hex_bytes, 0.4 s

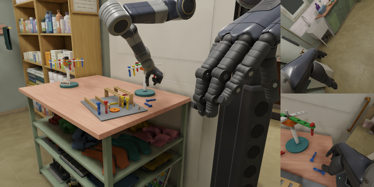R 65 279 1142, -19 91 36, 88 -1 48, 17, tips 15 24 124, 15 70 126, 6 43 74, -10 40 66, -22 39 59. L 134 86 267, 0 100 0, 96 0 27, 96, tips 15 12 123, 21 -106 124, 4 -106 125, -13 -107 122, -28 -104 102. Base. Camera 1215, 0 28 96, 100 0 0

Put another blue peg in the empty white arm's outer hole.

5DD773AF08078A27FFD2F8008008008008008008008008008008008008008008007F57FF804800800800000800800800800800800800800800800800800800800800800800800
